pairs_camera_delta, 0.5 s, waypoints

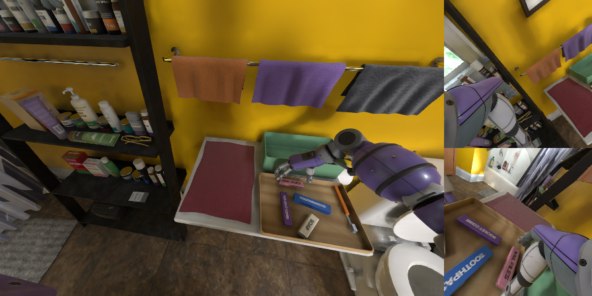R 278 119 580, 0 71 70, -98 -14 14, 96, tips 15 -12 123, 24 105 125, 6 106 126, -10 40 66. L -270 -188 184, 0 71 70, -16 69 -70, 96, tips 15 12 123, 21 -106 124, 4 -106 125, -13 -107 122. Base. Head 9 45. Camera 534, 0 -71 -70

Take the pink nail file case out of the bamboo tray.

R: position x=+0 y=+15 z=+16 rotation rx=+0.1 ry=+0.1 rz=+0.0 thumb thumb_x=+0 thumb_y=+0 thumb_z=+1 index index_x=+0 index_y=+1 index_z=+0 middle middle_x=+0 middle_y=+0 middle_z=+0 ring ring_x=+0 ring_y=+0 ring_z=+0 | L: position x=+0 y=+0 z=+0 | base forward=+0 left=+0 turn_left=+0.0 | head pan=+0.1 tilt=+0.0
